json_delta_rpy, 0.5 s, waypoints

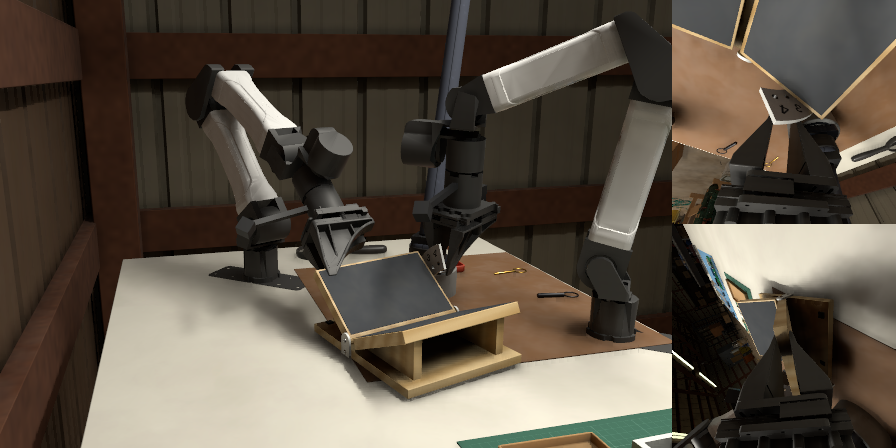R 235 -67 90, 46 65 -60, -34 -50 -80, 15. L 93 55 78, -10 -6 -99, -27 -96 9, 22. Camera 1020 347 371, -87 -44 -23, -45 89 -1

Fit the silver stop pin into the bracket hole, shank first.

{"right": {"position": {"x": 0.0, "y": 0.0, "z": -0.1}, "rotation": {"roll": -0.1, "pitch": 0.0, "yaw": 0.1}, "grip": 0.06}, "left": {"position": {"x": 2.0, "y": -1.1, "z": 0.0}, "rotation": {"roll": -0.5, "pitch": 1.0, "yaw": -0.3}, "grip": 0.16}}
